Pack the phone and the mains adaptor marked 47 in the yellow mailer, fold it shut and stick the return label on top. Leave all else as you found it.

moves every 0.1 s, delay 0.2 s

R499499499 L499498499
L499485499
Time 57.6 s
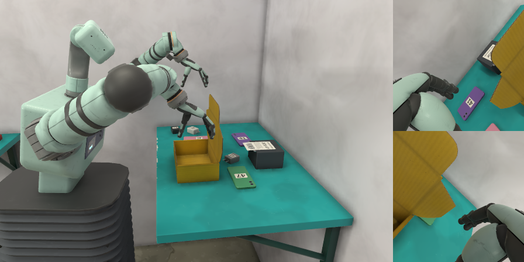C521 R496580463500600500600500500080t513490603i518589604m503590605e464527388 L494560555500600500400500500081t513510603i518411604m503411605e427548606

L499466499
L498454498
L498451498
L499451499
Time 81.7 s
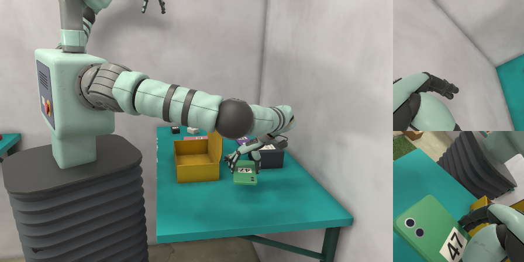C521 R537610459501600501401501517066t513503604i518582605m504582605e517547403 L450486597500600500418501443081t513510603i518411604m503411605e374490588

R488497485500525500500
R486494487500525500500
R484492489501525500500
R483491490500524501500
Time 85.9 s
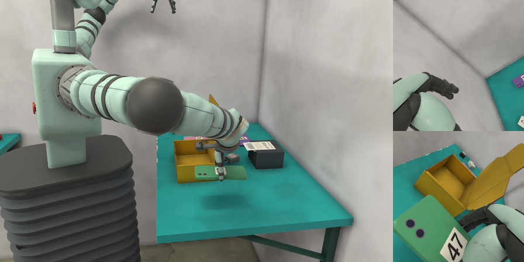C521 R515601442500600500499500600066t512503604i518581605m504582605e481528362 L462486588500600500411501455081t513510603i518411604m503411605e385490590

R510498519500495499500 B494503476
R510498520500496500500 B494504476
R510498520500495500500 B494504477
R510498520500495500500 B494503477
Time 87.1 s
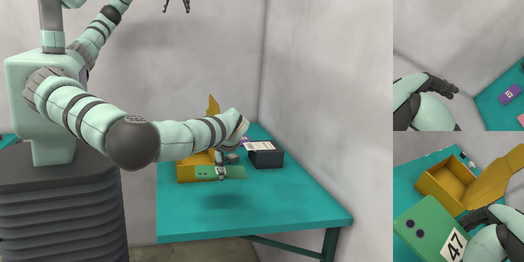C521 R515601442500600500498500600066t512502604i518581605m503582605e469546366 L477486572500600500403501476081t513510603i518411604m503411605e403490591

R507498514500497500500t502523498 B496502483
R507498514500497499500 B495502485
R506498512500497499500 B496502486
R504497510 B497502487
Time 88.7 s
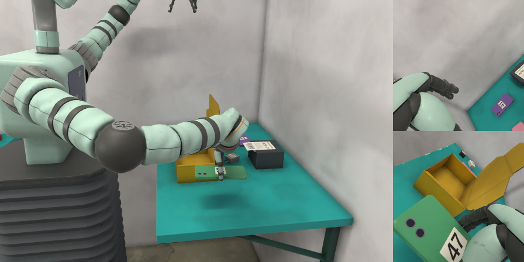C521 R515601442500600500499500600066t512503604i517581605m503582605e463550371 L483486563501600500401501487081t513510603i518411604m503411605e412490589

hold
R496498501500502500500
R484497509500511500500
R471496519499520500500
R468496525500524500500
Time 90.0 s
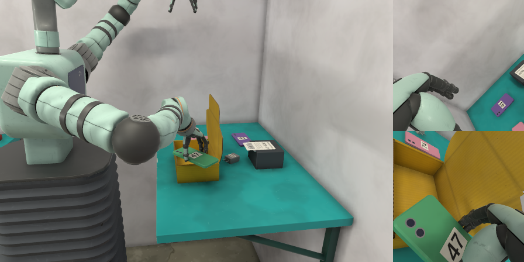C521 R495601472499600500570501571066t512503604i517581605m503582605e468550379 L483486563500600500401500487081t513510603i518411604m503411605e412490589

R497502541500525499500
R496503540500526500500
R497505538500525500500
R498512531500520499500
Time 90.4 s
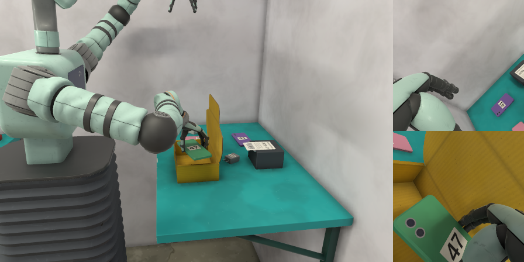C521 R494603493500600500594500535066t512503604i517581605m503582605e475556410 L483486564501600500401501487081t513510603i518411604m503411605e412490589

R498521524500514499500
R499528516501508500500
R500534508
R500536504
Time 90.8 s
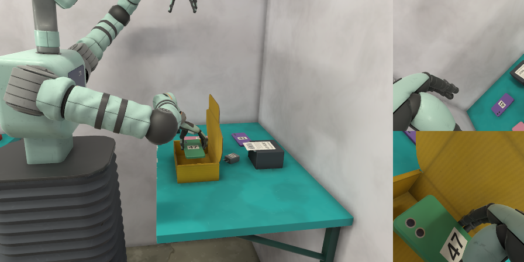C521 R493612505500600500599500513066t512503604i517582605m503582605e472561427 L483486564501600500401501487081t513510603i518411604m503411605e412490589

R500535502
R500526501
R500515499
R500506497
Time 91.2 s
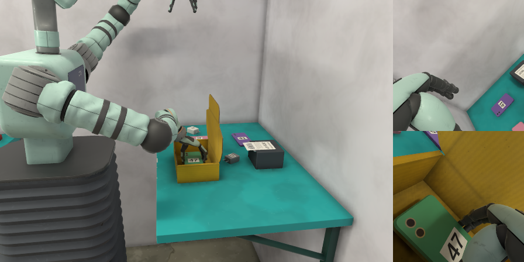C521 R493626507500600500599500513066t512503604i517581605m503582605e469568430 L483486564501600500401501487081t513510603i518411604m503411605e412490589

hold
R499499498
hold
Rt501517499i500489501m500494500 Lt500498501i500502501m500503500
Rt500506500i500496500m500498500 Lt500492501i500508501m500508500
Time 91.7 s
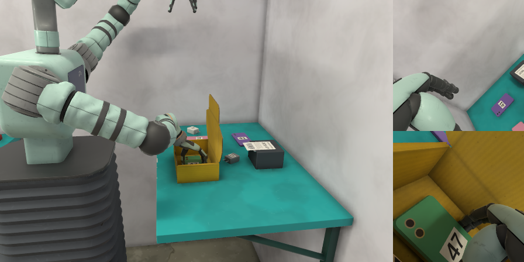C521 R493629507500600500599500513066t512503604i517581605m503582605e468570430 L483486564501600500401501487081t513510603i518411604m503411605e412490589

Rt500499500i500501500m500501500 Lt500492501i500509501m500502500
Ri500501500m500501500 Lt500489502i500507501m500505500
Rt500498500i500502501m500502501 Lt500499500i500500499m500502500
Rt500498500i500502500m500503500 Lt500497500i500503500m500505500
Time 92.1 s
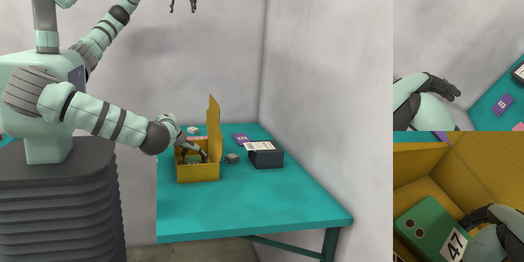C521 R493629507500600500599500513070t512501604i518583605m503583605e468570430 L483486564501600500401501487071t513502605i518420606m503415605e412490589

Rt500494500i500504499m500506500 Lm500505500
Rt500491499i500503499m500507500 Lt500497500i500504500m500502500
Rt500493499i500505498m500507500 Lt500481500i500514500m500507500
Rt501497500 Lt500498500i500502500m500502500
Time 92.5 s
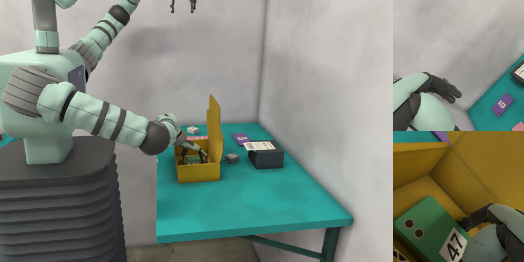C521 R493629507500600500599500513077t512496604i518585606m503587605e468570430 L483486564501600500401501487065t513499605i518422606m504421605e412490589

R499498499i500502499 L499502500t500504499i500496500
R499490499i500501500 L501523506502497501500
R499482499i500501500m500498500 L502545512504493502500
R499477499t500501500i500501500m500497500e507488499 L503553515504492502500
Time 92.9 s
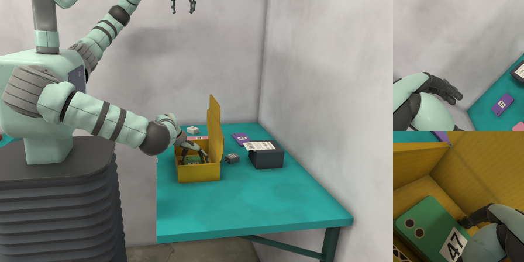C521 R493628507500600500599500513080t513491604i518586605m503593605e468570430 L483488564500600500401500486059t513495605i518425606m504423605e412491590

R499473498m500496500 L503554516504492502500
R498468496m500496500 L503554515504492502500
R497464493 L503554514504493502500
R497464491 L503554514504493502500
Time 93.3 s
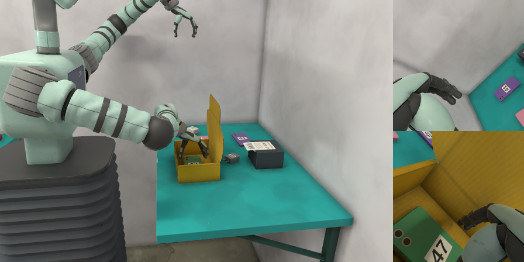C521 R493616506500600500599500513080t513492604i518587605m503589605e471564428 L485516573496600507404498472063t513499604i518423606m504423605e406502598

R499464489499499500500 L503554514504492502500
R501466485500495498500 L503554515504492502500
R502468481501492497500 L503554516504492502500
R503470478501491497500 L503554515504492502500
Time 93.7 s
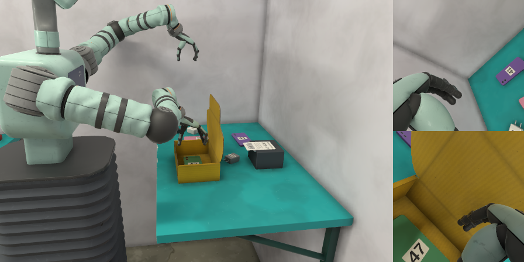C521 R493600502502600501599498516080t513492604i518587605m503587605e475557422 L487541580492599513408497461063t513499604i518423606m504423605e404508601

R505470477501491497500 L503554514505493502500
R505471477501491497500e502483470 L503553515505493501500
R505471476501491497500 L503554516504492501500
R504470477501491497500 L503554516504492502500
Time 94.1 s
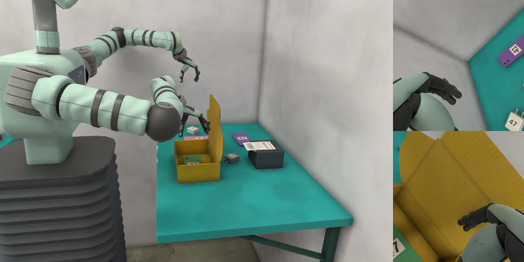C521 R495589493506600503596493528080t513492604i518587605m503587605e477552412 L489563587487598517413497451063t513499604i518423606m504423605e406513602

R504471477501491497500 L504555515505492502500
R505471477501491496500 L504554515505492501500e520522496
R505471476501491496500 L504554516504493501500e521523494
R505471476501491497500 L504554516505493501500
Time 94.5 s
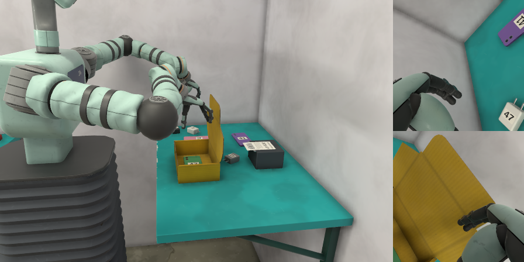C521 R498575482512599506589487543080t513492604i518587605m503587605e475544394 L490592595481596522420498439063t513499604i518423606m504423605e415525601

R504473478501492497500 L503550514505493501500
R502483487501495498500 L502529508503495501500
R500494495 L500507502
L499499500
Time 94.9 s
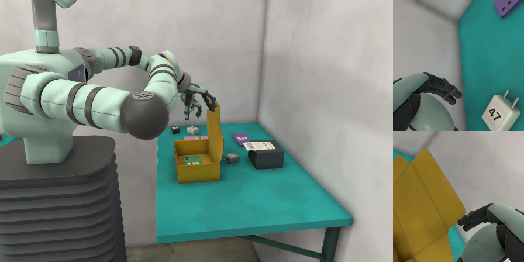C521 R500565474515598509583482552080t513492604i518587605m503587605e472540385 L492612601476594525426499432063t513499604i518423606m504423605e421534599

hold
R499499500
hold
R500499499 L501497499
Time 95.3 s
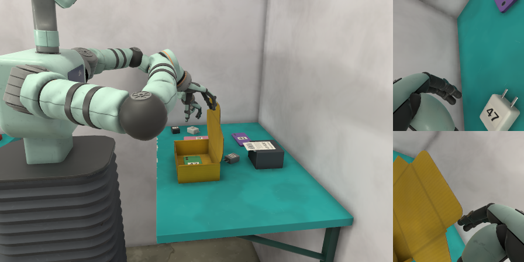C521 R500564474515598509583482553080t513492604i518587605m503587605e472539383 L492613602476594525427500432063t513499604i518423606m504423605e422536598

R500499498
hold
hold
hold
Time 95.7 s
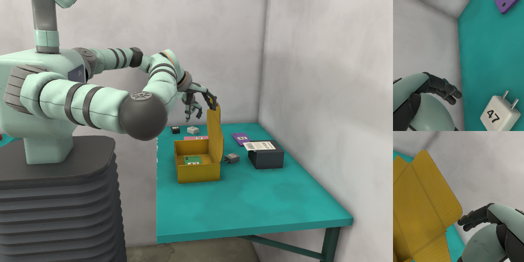C521 R500565474515598509583482553080t513492604i518587605m503587605e472539383 L492613602476594525427500432063t513499604i518423606m504423605e423536598

L499512500500498500500
L499525499500495500500
L499526499
L499522499
L499516499500500499500
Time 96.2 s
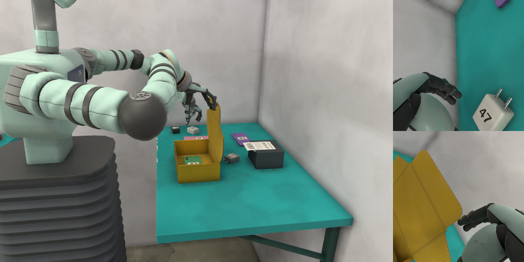C521 R500564474515598509583482553080t513492604i518587605m503587605e472539383 L492619602475594524429500429063t513499604i518423606m504423605e425539597

L498511499
L498505499
hold
hold
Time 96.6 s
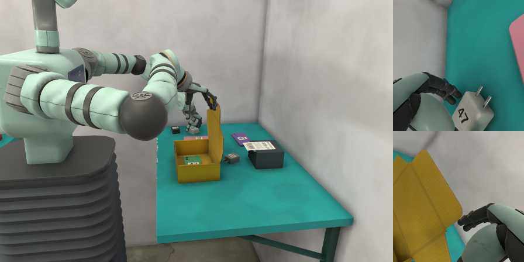C521 R500565474515598509583482553080t513492604i518587605m503587605e472539383 L492627602476594524430500429063t513499604i518423606m504423605e426545595

hold
Lt500494500i500504500m500505500
hold
Lt500494500i500504500m500505500
Lt500495500i500504500m500505500
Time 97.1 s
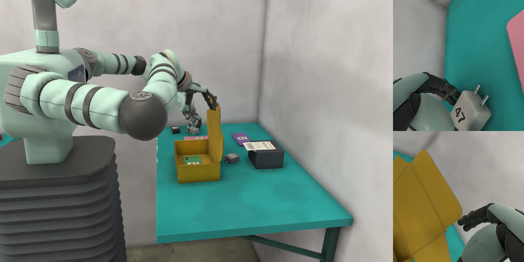C521 R500565474515598509583482553080t513492604i518587605m503587605e472539383 L492628602476594524430500429056t513495604i518426606m504426605e426545595

Lt500495500i500504500m500505500
Lt500495500i500504500m500505500
Lt500495500i500504500m500505500
Lt500496500i500504500m500505500
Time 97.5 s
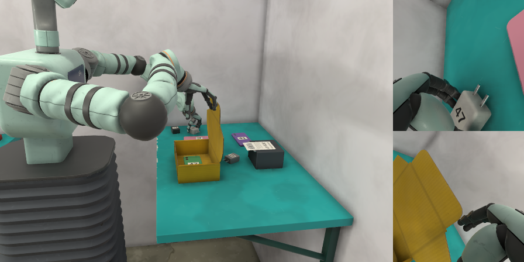C521 R500565474515598509583482553080t513492604i518587605m503587605e472539383 L492628602476594524430500429046t513489604i518430606m504432605e426545595

Lt500496500i500505500m500505500
Lt500496500i500505500m500505500
Lt500501500i500505500m500500499
Li500506500m500499500
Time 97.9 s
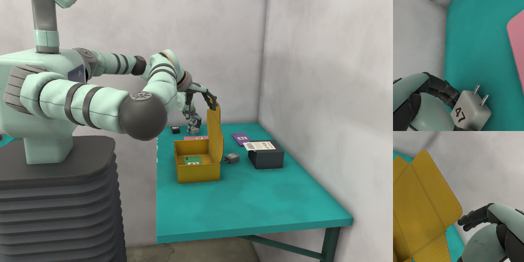C521 R500565474515598509583482553080t513492604i518587605m503587605e472539383 L492628602476594524430500429038t513486604i518435606m504436606e426545595

Lt500496499i500503499m500502499
Lt501486498i500506498m500506499
Lt501478495i500510497m500508498
Lt501478495i500512497
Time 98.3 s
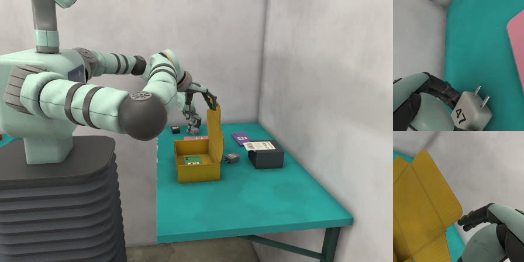C521 R500565474515598509583482553080t513492604i518587605m503587605e472539383 L492628602476594524430500429036t513487604i518438605m504437605e426545595

L499493499m500508498
L499485499i499513497
L499475498
L499466495e497480504
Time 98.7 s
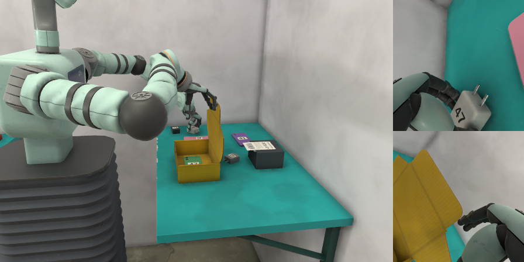C521 R500565474515598509583482553080t513492604i518587605m503587605e472539383 L492625602476594524430500429035t513485604i518438605m503438605e426543596

L498465484500505500500
L496470466500514501500
L494475454500520501500
L494478450500521500500
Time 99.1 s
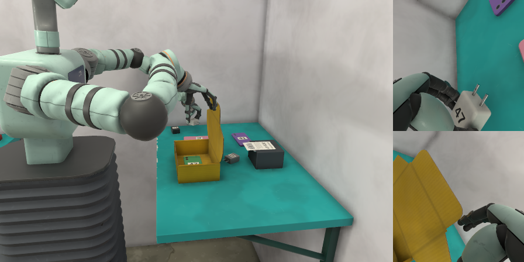C521 R500565474515598509583482553080t513492604i518587605m503587605e472539383 L491612594478594526423500436035t513485604i517438605m503438605e423535598

L494479449500521500500
L494480448500521501500
L494480448500522501500e508493495
L494481448499522500500e510491494
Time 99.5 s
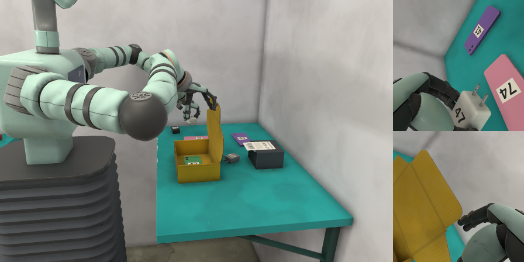C521 R500564474515598509583482553080t513492604i518587605m503587605e472539383 L489602572488594532407500464035t513485604i517438605m503438605e423531598

L495485460499516500500e508495496
L497493481e506500496
L499497495500502500500
hold
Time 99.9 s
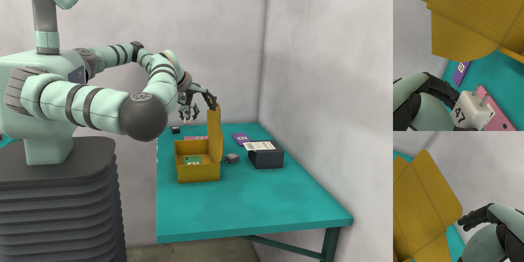C521 R500564473515598509583482553080t513492604i518587605m503587605e472539383 L488597556495594534401500486035t513485604i517438605m503438605e426529596

hold
hold
L499498499
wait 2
R499499500 L499500499
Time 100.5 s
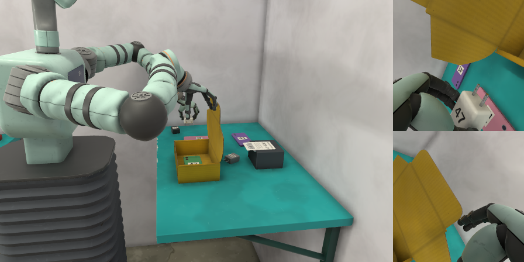C521 R500565473515598509583482553080t513492604i518587605m503587605e472539383 L488597556496594534401500487035t513485604i517438605m503438605e426529596

R499505500e502502500 L499505499e498520503
R499512499500500501500e504505499 L499512499500500501500e496539506
R500515499e505508499 L499515500e496544506
R500510500e504506499 L500510500e495538504
R498501500500500499500e502499500 L499502500500500499500e495527502
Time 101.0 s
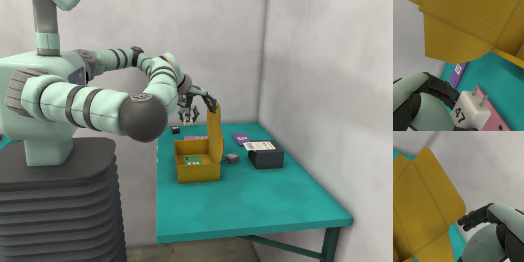C521 R500569473514599509583483553080t513492604i518587605m503587605e473541383 L488601556495594534401499487035t513485604i517438605m503438605e425542598

Le497514500
hold
hold
hold
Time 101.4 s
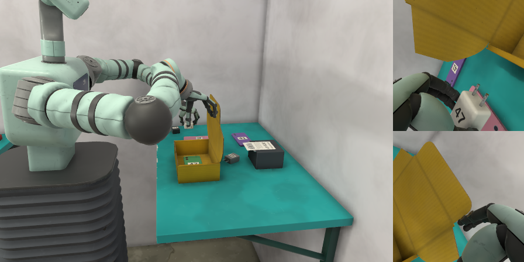C521 R500570474515598509583483553080t513492604i518587605m503587605e473541383 L488603556495594534401500487035t513485604i517438605m503438605e423550599

R502495497508502503500t500505500i500497500m500496500 L503497474
R504490496515504505500t500511500i500492500m500491500 L506495448
R506490494517504506500t500514500i500488500m500487500 L506494438
R506490494517504506500t500514500i500488500m500487500 L506493438
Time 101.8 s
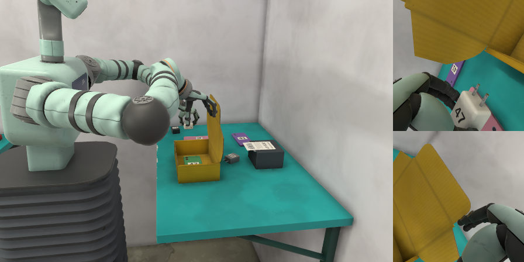C521 R501570474513598514584482551080t513493604i518586605m503586605e472542381 L488603552496594533401500487035t513485604i517438605m503438605e426551596

R506491497517504506500t500513500i500488500m500488500 L505494440
R507492500518504506500t500512500i500488500m500488500 L505497443
R508494502518504506500t500511500i500488500m500488500 L505508452
R509495502517504506500t500501500i500499500m500499500 L504520463
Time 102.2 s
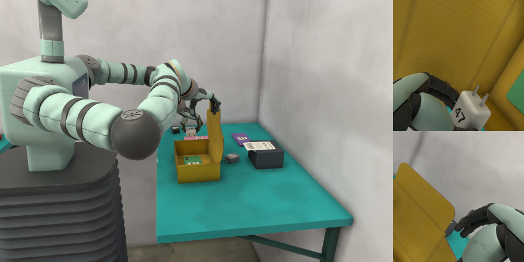C521 R504565473505591541590478539045t513512604i517569605m504569605e468548373 L492601522495594534401500487035t513485604i517438605m503438605e450555573

R509496502517504506500t500507499i500495499m500498499 L502530478500501499500
R509496503517504506500t500501500i500496500m500496500 L501536490
R508495504517504506500t500502500m500496500 L501535496
R508496504517504505500t500501501m500496501 L500531498
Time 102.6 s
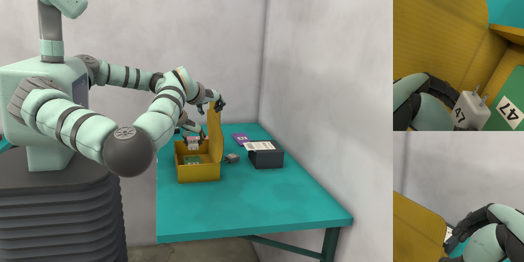C521 R509563474500577564594478527030t513519604i517561605m504563605e465555371 L494611507496594535401500487035t513485604i517438605m503438605e454564561

R509497503517504505500t500506499i500496499m500499500 L499523500
R509498504516504506500t499500500i500499500m500499500 L499514501
R510501509510503504500t500499500 L499507501
R510504514504501501500
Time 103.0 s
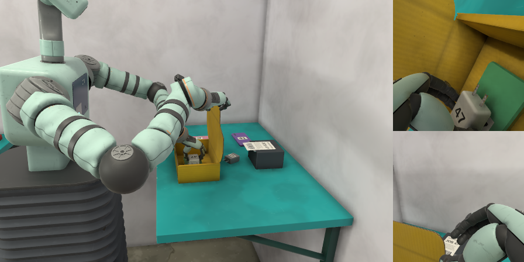C521 R513561476498558582597481516022t513522604i517557605m504558605e463564372 L495624506496594534401500487035t513485604i517438605m503438605e452570559

R507503511i500501500
hold
hold
hold
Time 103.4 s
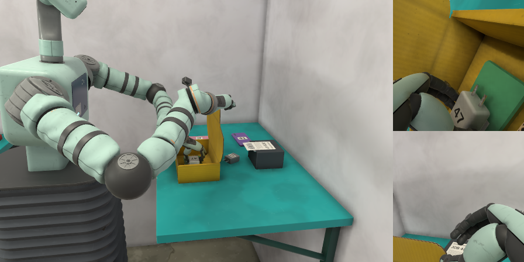C521 R517562480497552585598483513025t513521604i517558605m504558605e464567376 L495625506496594534401501487035t512485604i517438605m503438605e452570559

hold
hold
R500498501
hold
hold
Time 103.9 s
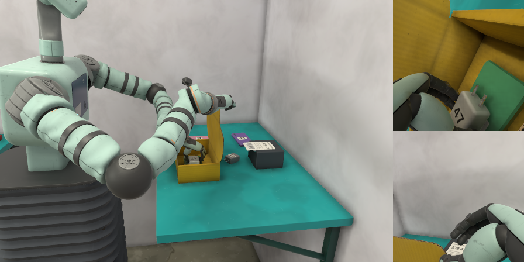C521 R517562480498552585598483513025t513521604i517558605m504558605e464567376 L495625506496594534401501487035t512485604i517438605m503438605e452570559

R499499501
hold
R499499502t500502500i500497500m500498500
R499503508t500504500i500495500m500495500
R499507514t500504500
R499508516t500504500i500495500m500495500
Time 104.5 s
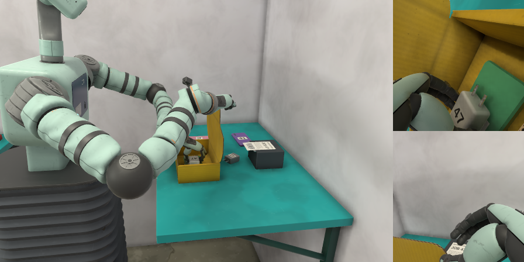C521 R517563481498552585598483513021t513522604i517556605m504556605e465568378 L495625506496594534401501487035t512485604i517438605m503438605e452570559

R499507515t500503500i500495500m500495500
R499504509t500503500i500495500m500495500
R499501504t499504500i500495500m500495500 Lt503480496i500512498
Ri500495500m500495500
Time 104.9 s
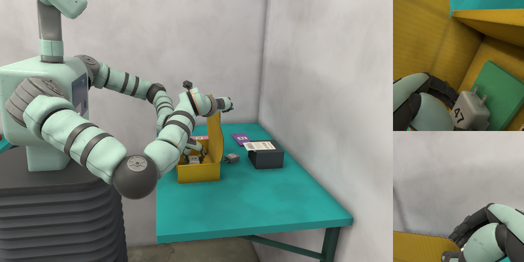C521 R517567487498552585598483513011t513526604i517550605m504550605e466572383 L495625506496594534401501487035t512485604i517438605m503438605e452570559

Rt500504500i500494500m500495500
Rt500504500i500495500m500495500
R499499501501500498500t500504500m500496500
R496499500502500487500t501505498i500494498m500498499
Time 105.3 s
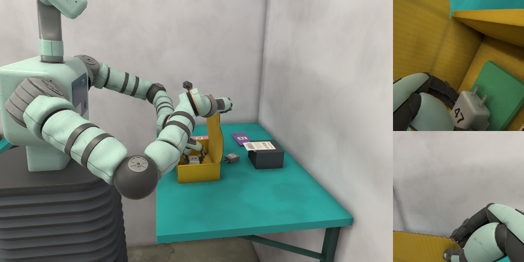C521 R517567487498552585598483513002t513530604i518545606m504544605e466572383 L495624506496594534401501487035t512485604i517438605m503438605e452570559

R493500500503500475500t502518492i499485493m500495496
R492501500504500468500t504530484i498478488m501491494
R491502500505500466500t504533480i498475485m501491494 L498502501
R491504500505500467500t503532481i499474485m500492495
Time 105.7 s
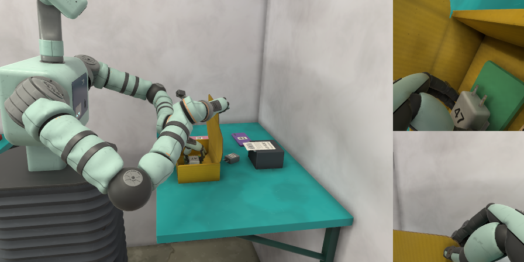C521 R515567487511548587590458512000t514532604i516544606m504541604e462579383 L495624506496594534401501487035t512485604i517438605m503438605e452570559

R492505500504501470500t502531482
R494507500503501475500m501495497
R496510501503500479500t499530482m502496498
R496514501502500482500i497472484
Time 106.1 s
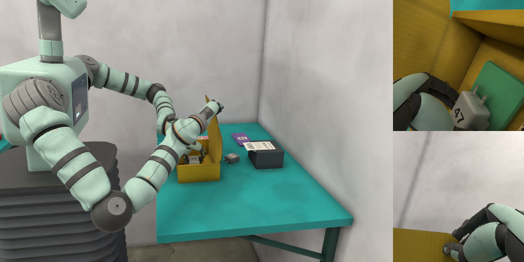C521 R512568487532531590558419507000t518534603i518545606m503538602e448598388 L495624506496594534401501487035t512485604i517438605m503438605e452570559

R495517501502501485500t497528483i497471483m501495497
R495519501502501487500t496526485m499492496
R495521501501500489500
R496521501500500491500m500488493
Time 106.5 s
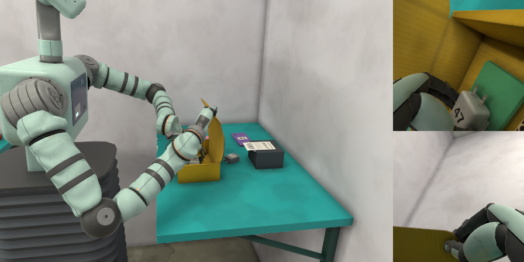C521 R510573486538519591537407504000t517536602i518545606m504543605e439606393 L494624506496594534401501487035t512485604i517438605m503438605e452570559

R497521501500500492500i497473484m501486492
R500520502501500492500t501529483i497475485
R503518502501500493500i497477487m500483491
R503513501i497479488m501481489 L499502501
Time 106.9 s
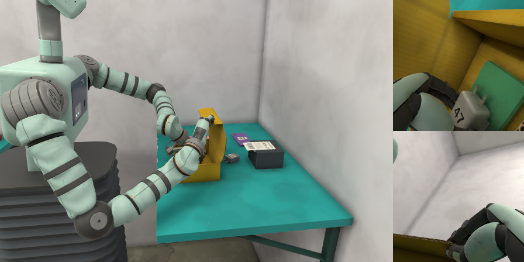C521 R508581486540511591523403502000t511533603i518541605m504548606e434610398 L495624506496594534401501487035t512485604i517438605m503438605e452570559

R502505500t507530483m501478487
R496496499498500504500i498482489m502476486
R491488498498500507500
R492483498498501507500 Lt504479495m501509497
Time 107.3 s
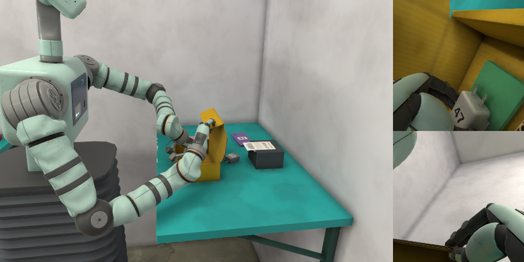C521 R508582487540510591521402502000t508533603i518539604m503549607e434610399 L495624506496594534401501488035t512485604i517438605m503438605e452570559

R495483498498501506500t509531482m501481488
R497489499i498481489m501484490
hold
hold
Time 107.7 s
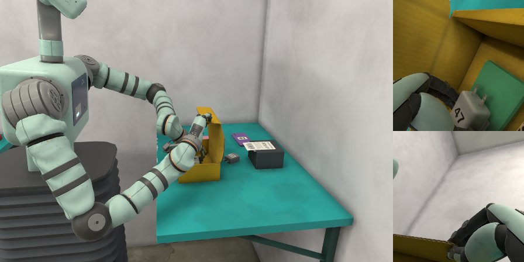C521 R506576486540515591529404503000t510532604i517541605m504543605e434609395 L495624506496594534401501488035t513485604i517438605m504438605e452570559

Ri498479487m500487491
R499498499t505525488i498484491m500490493 Lt502484497i500509498m500506498
R499497499t502509497i499494498m500496498 L499501501t501495500i500503500m500502500
R498495497500500501500t500499500i500501500m500501500 L499500501t500501500i500499500m500499500
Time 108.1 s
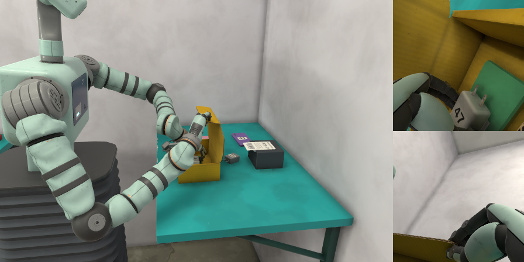C521 R505576486540515591529404503000t511533604i518541605m504543605e434609395 L495624506496594534401501488035t513485604i517438605m504438605e452570559

R496493492500500502500t500499500m499501500 Lt500501500i500499500m500499500
R494493487499500502500t500499500i500501500m500502500 L498498501t500501500i500498500m500498500
R493495480498499500500t500498499i500501499m500503500 L498485500t500502500i500498500m500498500
R492498477495497496500t500495499i500507499m500507500 L498471500t500505500i500494500m500495500
